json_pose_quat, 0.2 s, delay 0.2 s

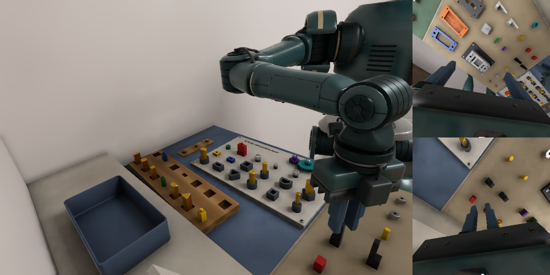R 525 -186 105, 0 0 -100, -44 90 0, 19. L 523 98 271, 0 0 -100, 0 -100 0, 110. Base. Camera 853 -295 420, -84 -31 -44, -30 95 -8
{"right": {"position": [0.525, -0.186, 0.105], "rotation": [0.002, 0.227, -0.974, -0.001], "gripper": 0.019}, "left": {"position": [0.523, 0.098, 0.271], "rotation": [0.000, 1.000, 0.000, 0.000], "gripper": 0.110}, "base": [0.000, 0.000, 0.000]}

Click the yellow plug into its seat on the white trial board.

{"right": {"position": [0.516, -0.260, 0.101], "rotation": [0.002, 0.086, -0.996, -0.001], "gripper": 0.030}}
